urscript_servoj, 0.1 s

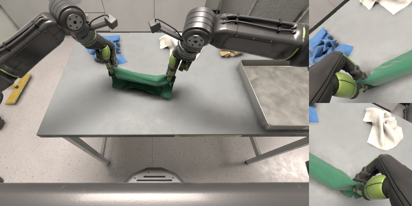R joints 89 34 -89 109 71 -81 92, 459 -57 916, -28 24 -93, 93 -18 -33, 0, tips 16 38 126, 24 52 126, 6 49 126, -10 43 56, -22 42 51. L joints 68 42 -60 98 70 -88 44, 499 157 913, -35 -12 -93, -93 18 33, 0, tips 15 -38 125, 26 -48 125, 7 -49 125, -10 -43 56, -22 -42 51. Torso joints 372. Base. Head 0 58. Camera 93 0 1326, 53 0 -85, 0 -100 0
servoj([1.5506, 0.5852, -1.5467, 1.8983, 1.2451, -1.4190, 1.6111]) # right
rq_move(255) # right
set_thumb([0.016, 0.038, 0.126]) # right
set_index([0.024, 0.052, 0.126]) # right
set_middle([0.006, 0.049, 0.126]) # right
set_ring([-0.010, 0.043, 0.056]) # right
set_little([-0.022, 0.042, 0.051]) # right
servoj([1.1879, 0.7252, -1.0393, 1.7168, 1.2294, -1.5290, 0.7608]) # left
rq_move(255) # left
set_thumb([0.015, -0.038, 0.125]) # left
set_index([0.026, -0.048, 0.125]) # left
set_middle([0.007, -0.049, 0.125]) # left
set_ring([-0.010, -0.043, 0.056]) # left
set_little([-0.022, -0.042, 0.051]) # left
set_torso([0.372])
set_base([0.000, 0.000, 0.0000])
set_head([-0.0016, 1.0126])

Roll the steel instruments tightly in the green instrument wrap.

servoj([1.5353, 0.5767, -1.5588, 1.8577, 1.2129, -1.3977, 1.5841]) # right
set_thumb([0.020, 0.078, 0.105]) # right
set_index([0.019, 0.033, 0.118]) # right
set_middle([0.003, 0.030, 0.114]) # right
set_little([-0.022, 0.042, 0.050]) # right
servoj([1.1817, 0.7003, -1.0478, 1.6691, 1.2013, -1.4981, 0.7352]) # left
set_thumb([0.020, -0.075, 0.106]) # left
set_index([0.018, -0.032, 0.117]) # left
set_middle([0.004, -0.033, 0.115]) # left
set_little([-0.021, -0.041, 0.052]) # left
set_base([0.000, 0.000, 0.0003])
